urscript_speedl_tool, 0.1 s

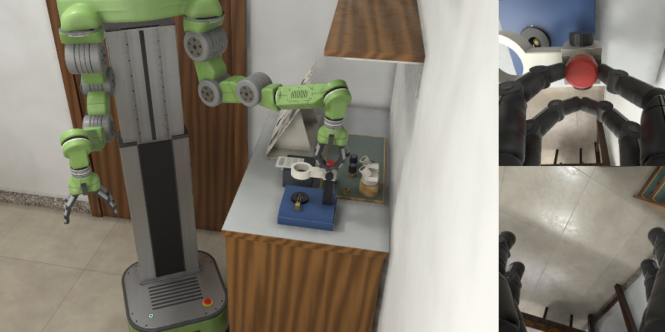R -514 1030 1336, 0 100 0, 95 0 30, 126, tips 18 -74 147, 18 74 147, -18 74 147, -18 -74 147. L 252 934 1447, 0 100 0, 96 0 -28, 24, tips 18 20 146, 18 -21 146, -18 -6 141, -18 4 141. Base. Camera 1155, -1 54 84, 100 1 0

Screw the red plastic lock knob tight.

speedl(in_tool([0.000, 0.000, 0.000, 0.00, 0.00, 0.00]), a=5) # right
rq_move(0) # right
set_thumb([0.000, 0.000, 0.000]) # right
set_index([0.000, 0.000, 0.000]) # right
set_middle([0.000, 0.000, 0.000]) # right
set_ring([0.000, 0.000, 0.000]) # right
speedl(in_tool([0.001, -0.007, 0.000, 0.01, -0.01, 0.39]), a=5) # left
rq_move(236) # left
set_thumb([0.000, 0.000, 0.000]) # left
set_index([0.000, 0.000, 0.000]) # left
set_middle([0.000, 0.000, 0.000]) # left
set_ring([0.000, 0.000, 0.000]) # left
set_base([0.000, 0.000, 0.00])
